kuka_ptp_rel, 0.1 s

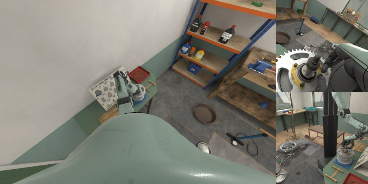R joints -13 37 46 -31 -112 141, 620 -4 144, 5 -15 -99, -64 -76 8, 3, tips 22 41 128, 24 72 131, 8 54 76, -13 52 68. Torso joints 827. Base. Head -3 58. Camera 98 -3 992, 53 -3 -85, -5 -100 0

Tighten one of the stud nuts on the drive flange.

PTP_REL {A1 -0.70, A2 -2.92, A3 5.18, A4 -2.46, A5 1.03, A6 -5.46}
GRIP(4.4)
SET_middle({middle_x 0.0, middle_y -0.7, middle_z 2.6})
SET_ring({ring_x 0.0, ring_y 0.2, ring_z 1.1})
